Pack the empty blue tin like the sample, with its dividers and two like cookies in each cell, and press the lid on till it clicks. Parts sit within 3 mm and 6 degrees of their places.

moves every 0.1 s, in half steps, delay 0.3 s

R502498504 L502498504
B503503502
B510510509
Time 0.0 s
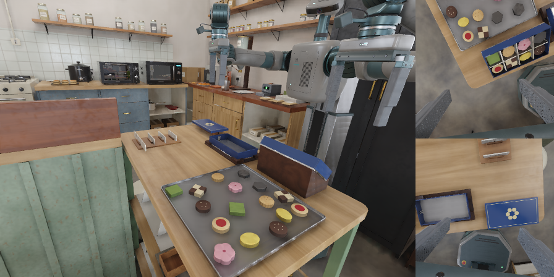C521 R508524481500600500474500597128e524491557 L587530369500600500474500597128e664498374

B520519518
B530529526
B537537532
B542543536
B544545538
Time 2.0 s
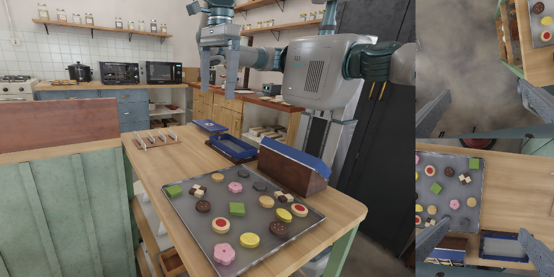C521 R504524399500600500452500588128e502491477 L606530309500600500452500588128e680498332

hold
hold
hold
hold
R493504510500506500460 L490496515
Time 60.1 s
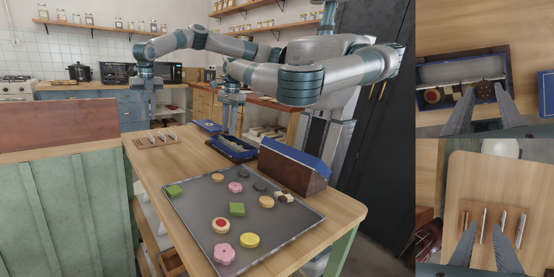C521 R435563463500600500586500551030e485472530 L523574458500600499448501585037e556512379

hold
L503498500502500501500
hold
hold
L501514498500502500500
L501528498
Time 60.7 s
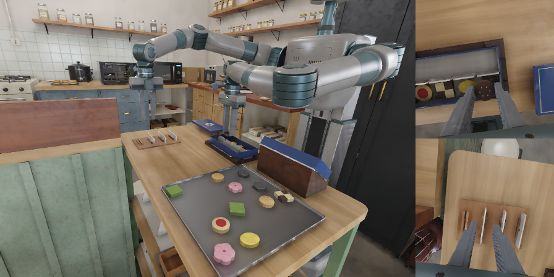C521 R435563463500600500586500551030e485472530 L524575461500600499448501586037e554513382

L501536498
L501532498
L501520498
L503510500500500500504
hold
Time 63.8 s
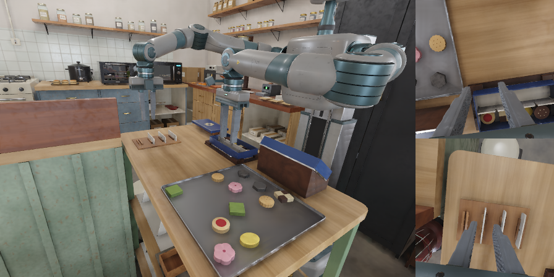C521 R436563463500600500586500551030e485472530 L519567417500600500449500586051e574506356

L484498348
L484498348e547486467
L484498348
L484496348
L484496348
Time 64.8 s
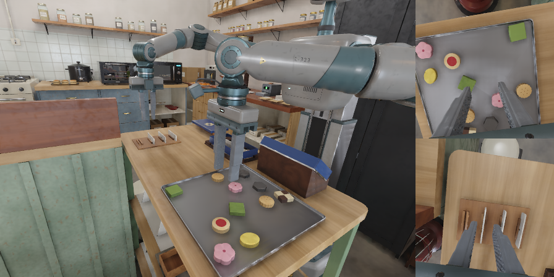C521 R436563463500600500586500551030e485472530 L511567356501600501449500586051e594503340

L496552453
L498536482e490514508
hold
hold
hold
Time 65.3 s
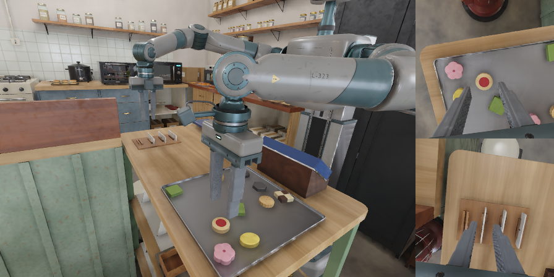C521 R436563463500600500586500551030e485472530 L509575336500600501449500586051e594506340

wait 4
L502498504
hold
hold
hold
L500520503
L502540501
L502554501
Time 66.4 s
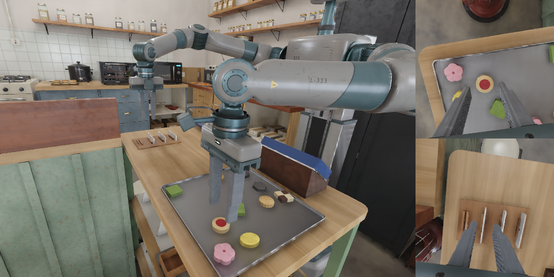C521 R436563463500600500586500551030e485472530 L508577336500600500449500586051e594506341

L500550500
L500532500
hold
hold
hold
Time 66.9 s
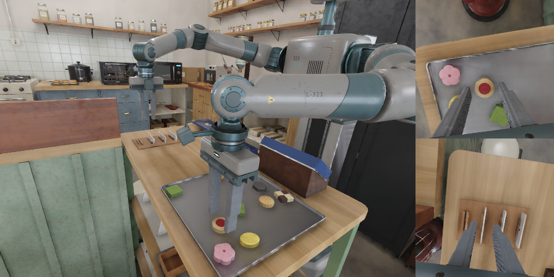C521 R436563463500600500586500551030e485472530 L508584336500600500449500586051e594510341

L502498501500500500485
hold
hold
hold
hold
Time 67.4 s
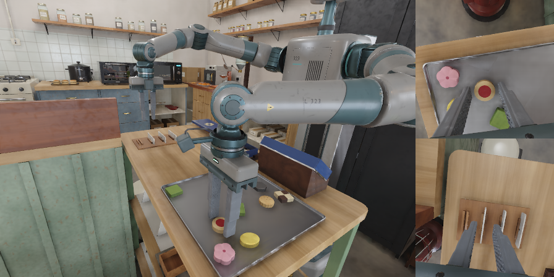C521 R436563463500600500586500551030e485472530 L508586336500600500449500586038e593511342

hold
L503482502
L504464505
L507434522
L513418544e509464491
L524428580e512470489
L533452611e514482490
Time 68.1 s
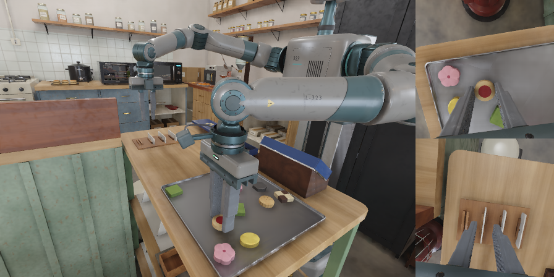C521 R436563463500600500586500551030e485472530 L508583336500600500449500586038e594510342

L541478633e512498494
L541490643e503508500
L543496647e495510504
L544498650e487510508
L545500649
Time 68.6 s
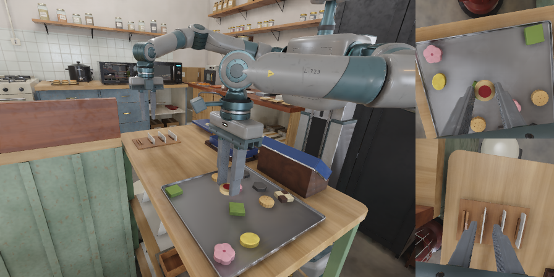C521 R436563463500600500586500551030e485472530 L513572354500600499449501586038e597505339

L544500650
L544500650
L545500649
L546500647
L549500646
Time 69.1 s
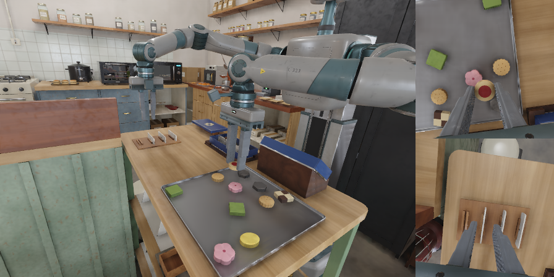C521 R436563463500600500586500551030e485472530 L522572383500600499449501586038e596507340

L550500645
L553500644e435512547
L555500638
L554504628
L545510600
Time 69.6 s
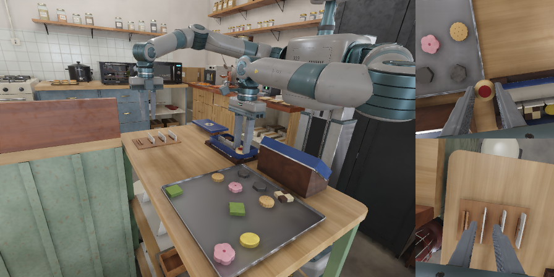C521 R436563463500600500586500551030e485472530 L531572412500600499449501586038e586510346

L532516569
L518514537
hold
hold
L504500501
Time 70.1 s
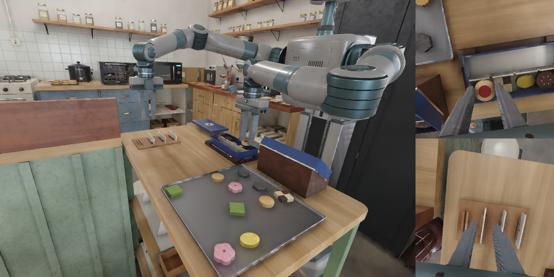C521 R436563463500600500586500551030e485473530 L539574433500600499449501586038e574513356

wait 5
L501500498
hold
hold
L503498500
hold
hold
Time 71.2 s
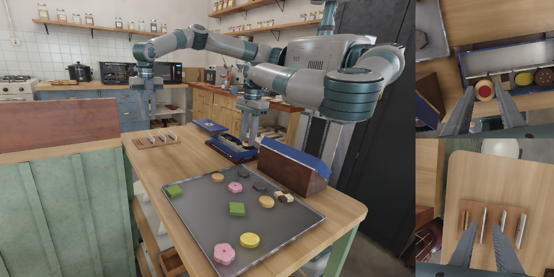C521 R436563463500600500586500551030e485473530 L540575434500600500449500586038e574514357

L504512498
L504526498
L504534498500498500500
L504532498
L503520500
L503510500500500503504
hold
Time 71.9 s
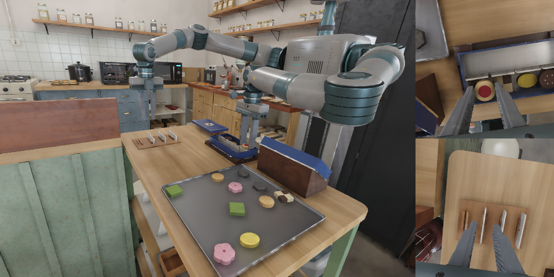C521 R436563463500600500586500551030e485473530 L540578434500600500449500586038e574516357

hold
L503498500500500500500
hold
hold
L502478501
L499464504
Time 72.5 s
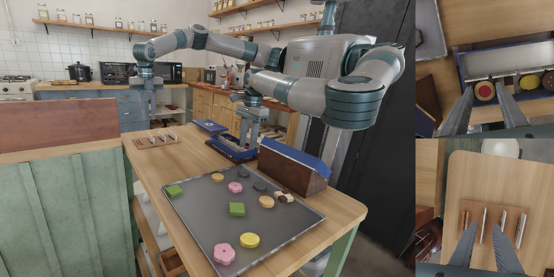C521 R436563463500600500586500551030e485473530 L540581434499600500449500586042e575518357

L487464522
L474482545
L461502570
L455516578
L463524567
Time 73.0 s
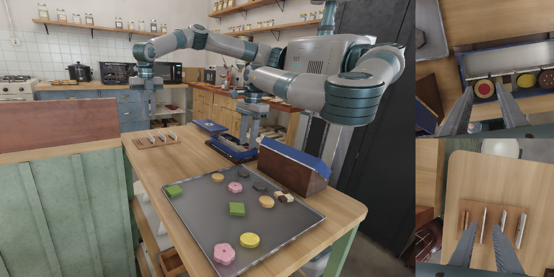C521 R436563463500600500586500551030e485473530 L540577434500600500448500586042e574516357

L474528548
L478520538
L479512537
L484502530
L495500514
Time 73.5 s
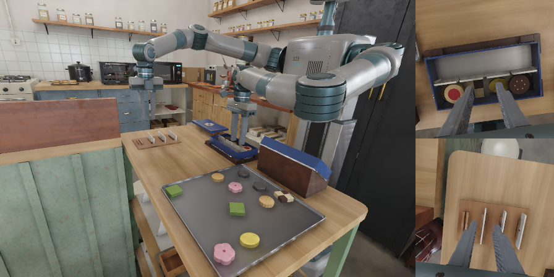C521 R435563463500600500586500551030e485473530 L532580447500600500448501586042e564518369

L515498479
L534498448
L540498440
L533498450
L519498472e521494473
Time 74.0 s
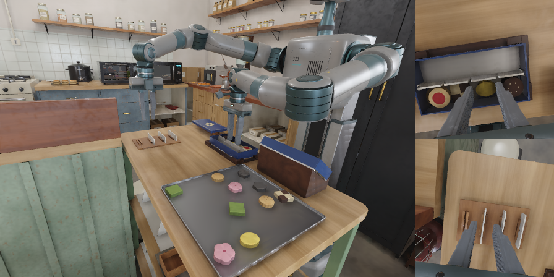C521 R435563463500600500586500551030e485473530 L530582451500600500449500586042e561520373

hold
L505498496
hold
hold
hold
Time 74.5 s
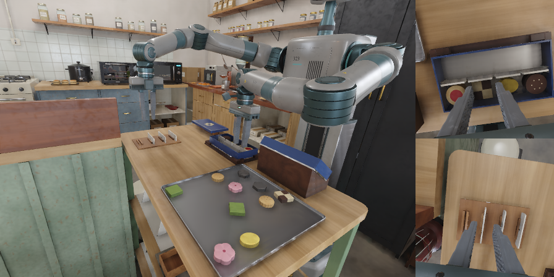C521 R436563463500600500586500551030e485472530 L535582443499600500449500586042e568519365

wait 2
L503484500
L502464497
L501430488500494500500
L499402477500486500500
L496388453500476500500
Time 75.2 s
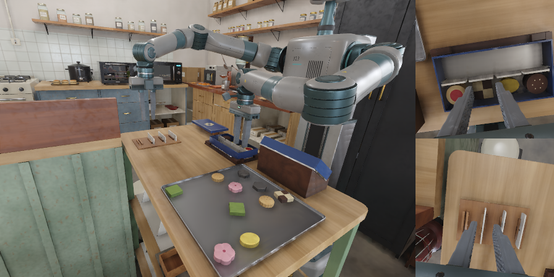C521 R436563463500600500586500551030e485472530 L535582442500600500449500586042e568519365

L494386428500468500510
L494402401500464500500
L492420382500464500500
L490442368500464500500
L488460360500464500500
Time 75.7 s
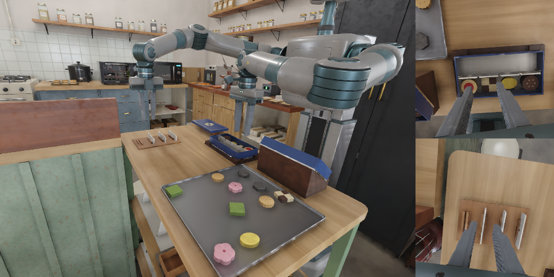C521 R435563463500600500586500551030e485472530 L534564436499600500440500580052e569508360

L489476355500462500500
L488488353500462500500
L488494353498462499500e579494450
L488496353498464499500e574494457
L488498353498464499500e567494464
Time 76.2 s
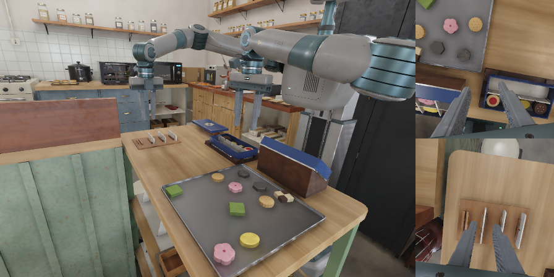C521 R436563463500600500586500551030e485472530 L531552411500600500422500562052e584501346

L488498353499464502500e561496469
L487498352499462502500e552498475
L487498352499462502500e547496479
L485502353497462500500
L487506354497464500500
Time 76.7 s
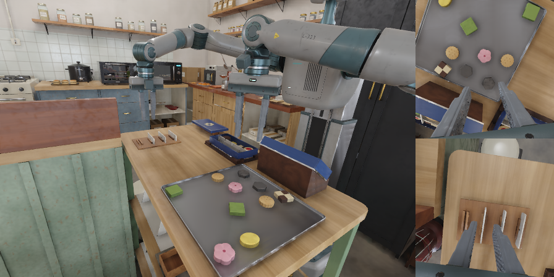C521 R436563463500600500586500551030e485472530 L528552382501600501409500540052e599499337

L488516357497464500500
L488530360497464500500
L488550367497462500500
L490570378499462502500
L491590401499464502500
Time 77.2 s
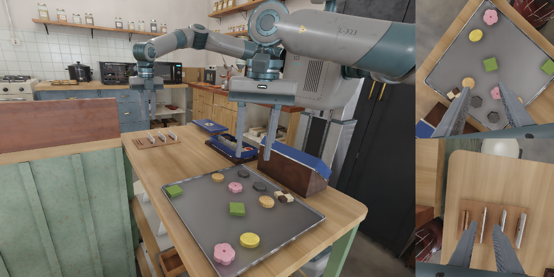C521 R436563463500600500586500551030e485472530 L525553352500600501401500516052e607499334

L494602428497466500500e487542508
L495592458497474500500e491538509
L497572481497480500500
L499542494
hold
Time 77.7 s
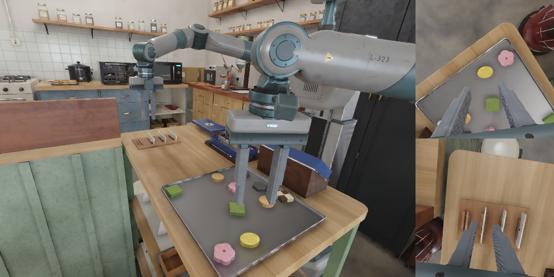C521 R436563463500600500586500551030e485472530 L523567329500600501400501490052e608505334

hold
L500500503499500502500
hold
hold
L502518504
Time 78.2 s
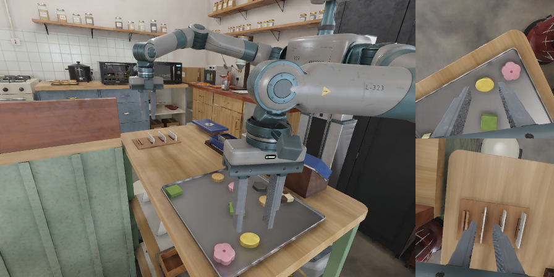C521 R436563463500600500586500551030e485472530 L522577326500600500402500482052e607508335

L502538504500502500500
L502550504
L500546503
L500530503
hold
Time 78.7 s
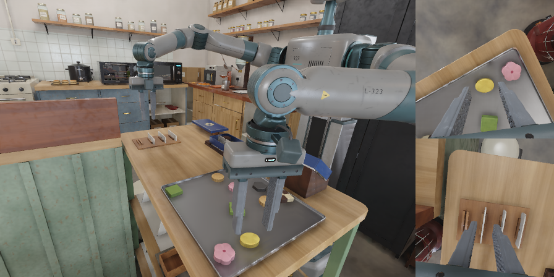C521 R436563463500600500586500551030e485472530 L522579326500600500402500482052e608510335

hold
hold
L502498504500500500485
hold
hold
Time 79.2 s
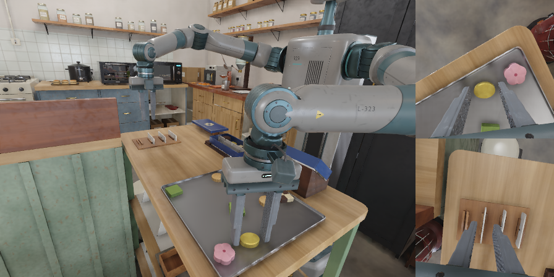C521 R436563463500600500586500551030e485472530 L522585326500600500402500483052e607513335

L502498501
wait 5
L500498503
L499498504
hold
hold
hold
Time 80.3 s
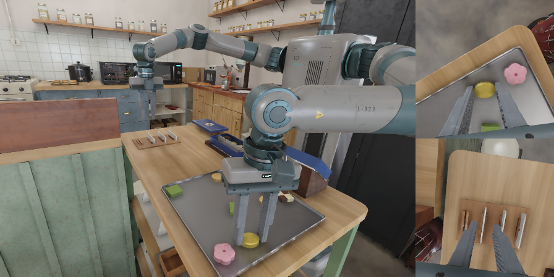C521 R436563463500600500586500551030e485472530 L522585327500600500402500483039e607513335

hold
L503482502
L504464505500502500500
L503434519499508502500
L503418541500516500500e501464496
L505426579500526500500e498468496
L507452612500534500500e493482500
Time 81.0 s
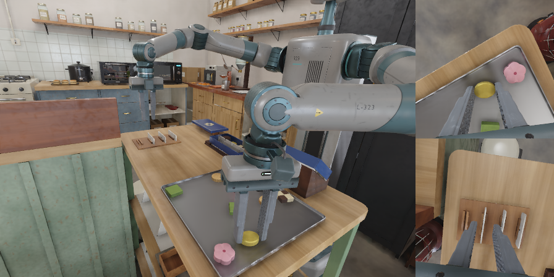C521 R436563463500600500586500551030e485472530 L522584327500600500401500483039e607512335

L509476638500538500500e488494504
L509490648500540500500e480504508
L511496652501540498500
L513498653501540498500
L512498654501540498500
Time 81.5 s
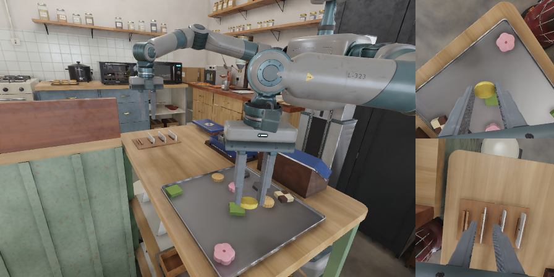C521 R436563463500600500586500551030e485472530 L523572339499600500400499497039e608507334

L510500653501540498500
L510500653501540498500
L510500653501540498500
L510498653501540498500e428506540
L511498652503540500500
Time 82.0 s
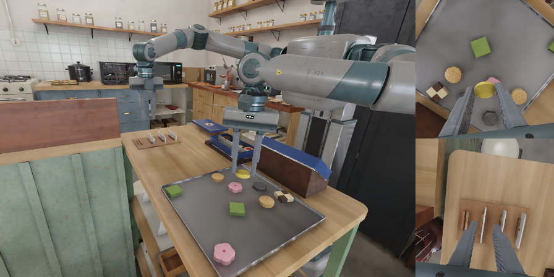C521 R436563463500600500586500551030e485473530 L525572372499600499404500527039e602509337

L510498651502540501500
L511500652502540501500
L510500651500540500500
L511498652501540498500
L511498652501540498500
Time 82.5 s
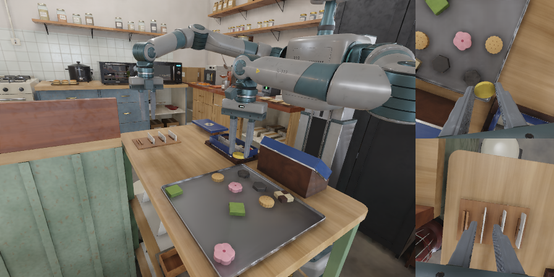C521 R436563463500600500586500551030e485472530 L526572402500600499415500552039e588511345

L512498650501540498500
L510502646500538500500
L510504636500536500500e423508593
L509512606502530501500e444508573
L507516573502522501500
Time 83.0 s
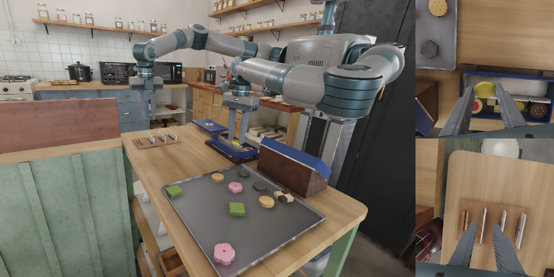C521 R436563463500600500586500551030e485472530 L528572432500600499432500574039e571513360

L505514538
L505506518
hold
hold
hold
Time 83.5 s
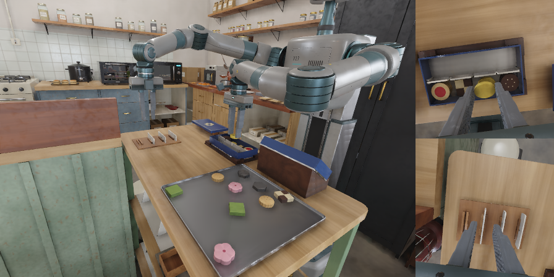C521 R435563463500600500586500551030e485472530 L529574452500600499447501585039e559514374

hold
hold
L502498497
hold
L502500497
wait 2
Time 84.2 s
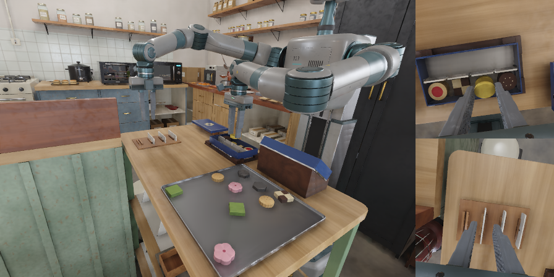C521 R435563463500600500586500551030e485472530 L529575453500600500448500586039e559515374

L501510498500502500500
L500522497
L500528497
L500526497
L501516498
L503508500500500500504
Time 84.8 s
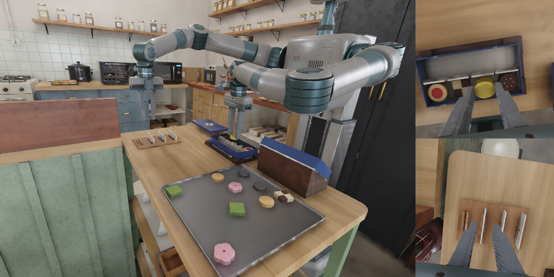C521 R435563463500600500586500551030e485472530 L529576453500600500449500586039e560515374

hold
hold
L503498500500500500497
hold
hold
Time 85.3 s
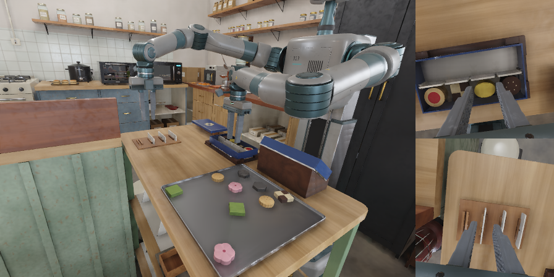C521 R435563463500600500586500551030e485472530 L529580452500600500449500586043e560518374

hold
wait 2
L503482500
L501468496500498500500
L496462471500488500500
L492468438500474500509
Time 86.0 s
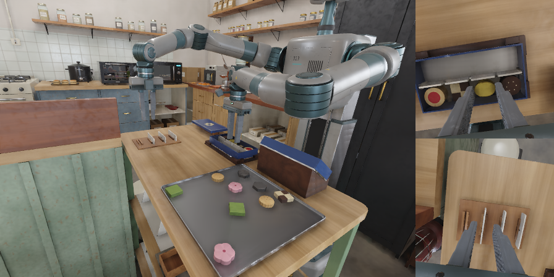C521 R435563463500600500586500551030e485472530 L529580452500600500449500586040e560518374

L486480405500462500500
L484490384502454501500
L486498373500450500500
L492502368500448500500
L501502366499448502500
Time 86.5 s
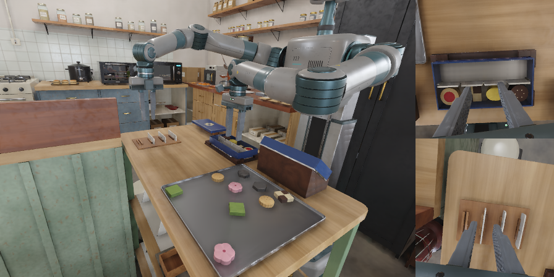C521 R435563463500600500586500551030e485472530 L528574445500600500440500580049e563514369

L511502366499448502500e584492425
L524502368499448502500
L536502372500448500500
L548502375500448500500
L559502380500448500500
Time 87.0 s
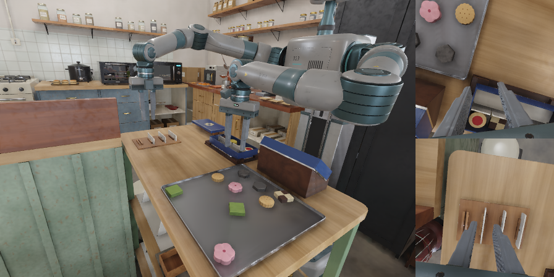C521 R435563463500600500586500551030e485472530 L526575419500600500416500555049e578514353

L567502383498448499500
L572502387498448499500
L572502387498448499500
L573502388500448500500
L571504391500450500500e613488464
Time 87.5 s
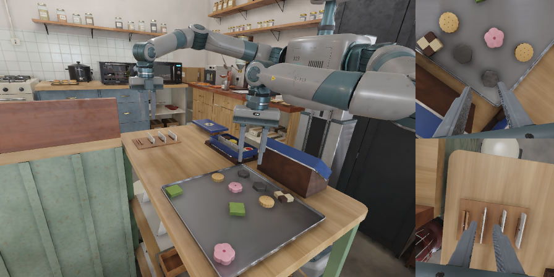C521 R436563463500600500586500551030e485472530 L536576392500600500402500518049e599514339

L568502399500452500500
L554502419500462500500
L541500441498472499500
L524500466498484499500
hold
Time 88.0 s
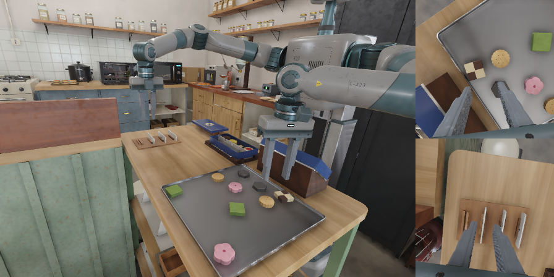C521 R436563463500600500586500551030e485472530 L549576370500600500401500483049e623512330

hold
hold
hold
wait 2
L501498506
hold
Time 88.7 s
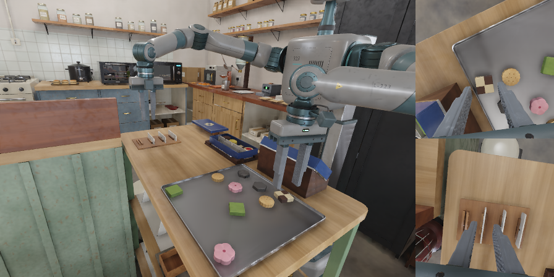C521 R436563463500600500586500551030e485473530 L553577364500600500404500474049e631511329

hold
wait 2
L500518503
L500536503
L502548501
L500544500
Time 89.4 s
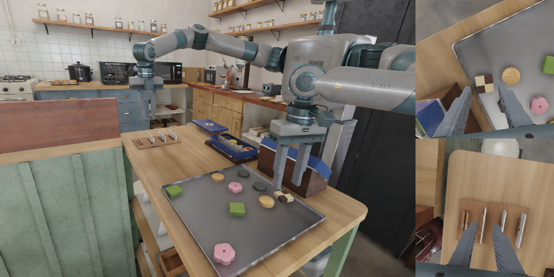C521 R436563463500600500586500551030e485472530 L553577364500600500403500474049e631511329

L502530501
hold
hold
hold
L500498503500500500485
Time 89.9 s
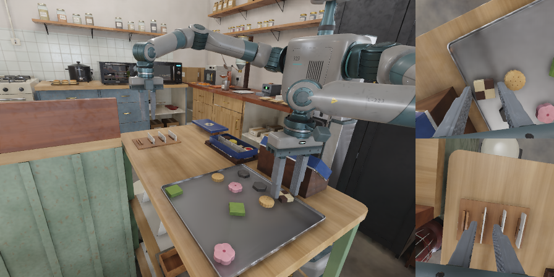C521 R436563463500600500586500551030e485473530 L553585364500600500404500474049e631515329

hold
hold
L502498501
hold
hold
L500482503
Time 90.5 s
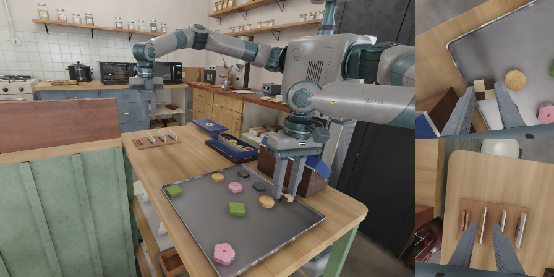C521 R436563463500600500586500551030e485473530 L553585364500600500404500474036e631515329

L498464506500502500500
L490436518500510500500
L482420533500522500500e460466501
L465428561500534500500
L450452582500544500500
L440476600500550500500
L434490605500552500500
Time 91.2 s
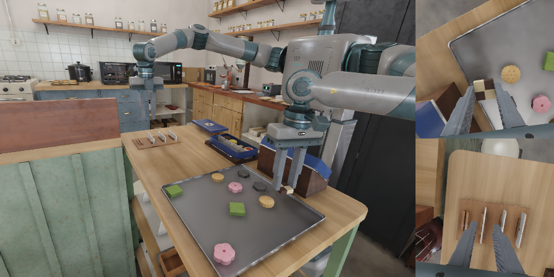C521 R436563463500600500586500551030e485472530 L552578366500600500402500478036e628512329

L434496608500552500500
L434496608500552500500e385502546
L438498610500552500500
L442498611499552502500
L450498617500552500500
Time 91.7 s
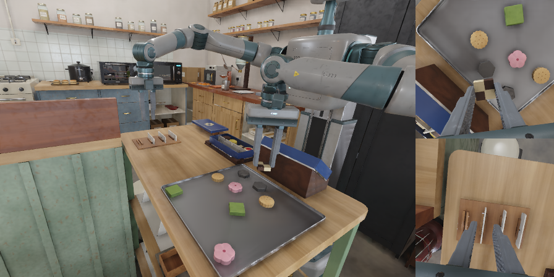C521 R436563463500600500586500551030e485472530 L541572384500600500401500511036e609511334

L461498619502552501500
L476498622502552501500
L492498624502554501500
L511498625499554502500
L525498622499552502500
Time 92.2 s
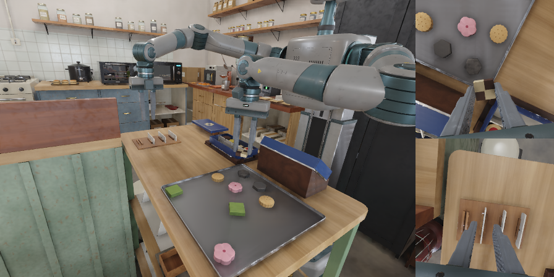C521 R436563463500600500586500551030e485472530 L529572406501600500411501545036e587512346

L535500617500550500500
L542504607502548501500
L538512582503540500500
L527516556503528500500
L515514530501516498500
